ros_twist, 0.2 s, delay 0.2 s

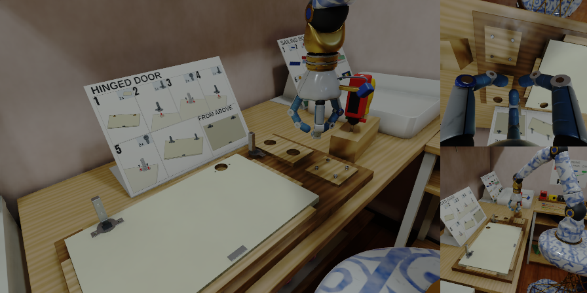R 426 -245 134, 1 0 -100, 38 92 0, 20, tips 0 -18 133, 15 9 132, -15 9 132. Base. Camera 136 256 416, 69 -54 -48, -65 -76 -9

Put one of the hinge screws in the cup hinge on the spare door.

twist: {linear: {x: -0.003, y: -0.005, z: -0.148}, angular: {x: -0.03, y: 0.02, z: -0.10}}
gripper: {position: 0.020}
thumb: {thumb_x: 0.000, thumb_y: 0.000, thumb_z: 0.000}
index: {index_x: 0.000, index_y: 0.000, index_z: 0.000}
middle: {middle_x: 0.000, middle_y: 0.000, middle_z: 0.000}
cmd_vel: {linear: {x: 0.000, y: 0.000}, angular: {z: 0.00}}
